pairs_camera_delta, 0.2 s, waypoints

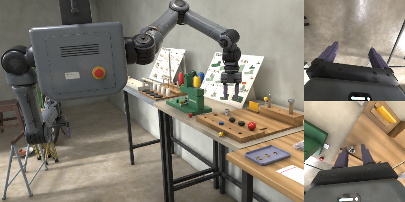R 391 -21 1372, 6 96 26, 93 4 -36, 40. L -538 214 1627, 7 96 26, -98 12 -16, 94. Base. Camera 1268, -7 -96 -26

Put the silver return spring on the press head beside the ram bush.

R: position x=+27 y=+22 z=-9 rotation rx=+0.2 ry=+0.0 rz=-0.7 | L: position x=-1 y=-1 z=+0 rotation rx=+0.0 ry=+0.0 rz=+0.1 | base forward=+0 left=+0 turn_left=+0.0
